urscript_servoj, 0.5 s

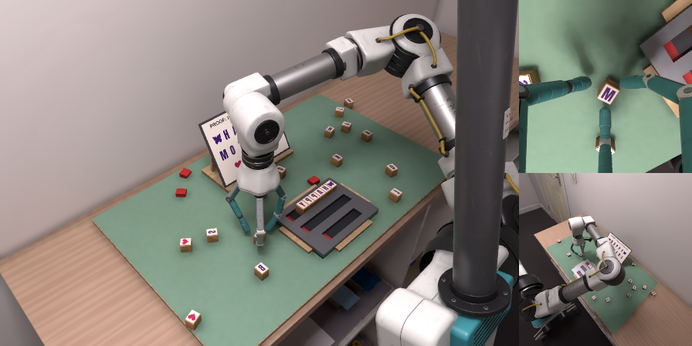R joints 138 25 -108 105 -63 80 52, 487 6 40, 0 0 -100, -93 -36 0, 40, tips 0 -26 200, 23 13 200, -22 12 199. Torso joints 153. Base. Camera 17 447 780, 54 -52 -66, -69 -72 0
servoj([2.4079, 0.4444, -1.8867, 1.8369, -1.1032, 1.3978, 0.9079])
rq_move(197)
set_thumb([0.000, -0.026, 0.200])
set_index([0.023, 0.013, 0.200])
set_middle([-0.022, 0.012, 0.199])
set_torso([0.153])
set_base([0.000, 0.000, 0.0000])

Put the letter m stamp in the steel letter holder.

servoj([2.4098, 0.4425, -1.9040, 1.8444, -1.1065, 1.3782, 0.9082])
rq_move(203)
set_thumb([0.000, -0.022, 0.200])
set_index([0.020, 0.011, 0.200])
set_middle([-0.020, 0.011, 0.200])
